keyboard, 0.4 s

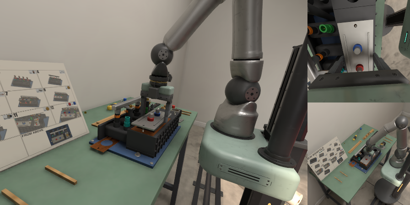R 24 197 540, 0 100 0, 92 0 -39, 84. Base. Camera 311, 3 26 97, 99 -12 0

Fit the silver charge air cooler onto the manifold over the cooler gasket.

> a1 f16 x10
